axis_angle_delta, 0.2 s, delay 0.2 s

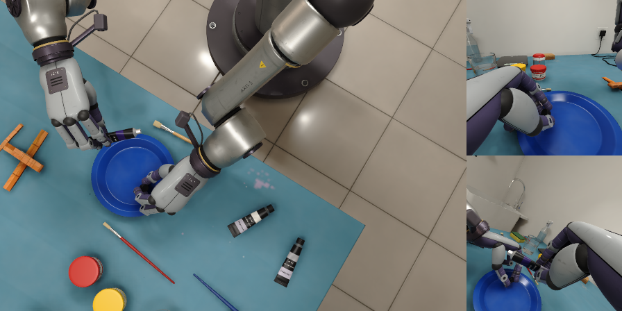R 730 57 896, 25 51 -82, 57 61 55, 4, tips 16 38 137, 23 58 138, 6 58 138, -12 55 133. L 759 148 774, 33 -55 -77, -94 -24 -23, 8, tips 17 -36 137, 23 -61 137, 6 -60 138, -11 -28 71. Camera 716 345 1683, -13 -10 -99, -61 79 0

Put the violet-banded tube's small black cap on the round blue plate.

right position: 0.0 0.0 0.0; gripper: 0.0; thumb: 0.0 1.1 -0.4; index: 0.0 -0.7 -0.3; middle: 0.0 -0.1 -0.1; ring: 0.0 -0.2 -0.1
left position: 0.0 0.0 0.0; gripper: 1.4; thumb: 0.0 0.4 0.0; index: 0.0 -0.2 0.0; middle: 0.0 -0.3 0.0; ring: 0.0 0.0 0.0
